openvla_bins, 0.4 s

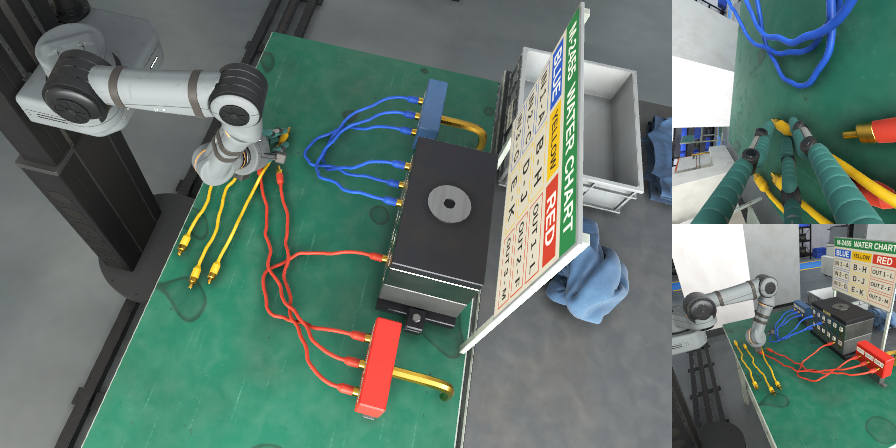R -148 -226 1320, 39 -33 86, 56 82 6, 31. Base. Camera 1081, 6 -48 -88

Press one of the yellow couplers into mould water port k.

128 128 126 128 128 127 64 128 128 128
